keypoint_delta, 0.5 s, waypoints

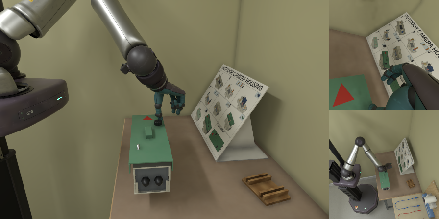R 12 290 714, 6 100 7, 63 -9 77, 55, tips 25 16 124, 24 87 125, 6 87 125, -10 40 66, -21 39 59. Base. Camera 455, 0 35 93, 100 0 0

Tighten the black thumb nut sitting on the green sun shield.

R481501476493501490509499510t483487500i500500500m500501500r500500500l501500500 B500500499
